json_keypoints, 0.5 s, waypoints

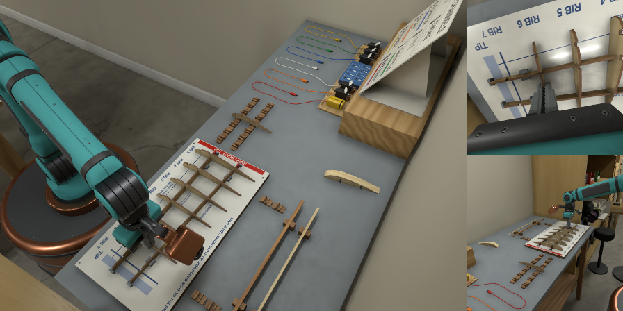R 623 -309 37, 0 0 -100, 32 95 0, 3. Camera 953 -601 823, -19 60 -77, 97 26 -4
{"arm": {"points": [622.9, -309.0, 157.4, 619.0, -320.1, 37.4, 626.4, -298.4, 37.4]}}

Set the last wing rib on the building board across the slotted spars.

{"arm": {"points": [623.0, -308.2, 172.3, 616.5, -327.1, 52.3, 629.3, -289.4, 52.3]}}
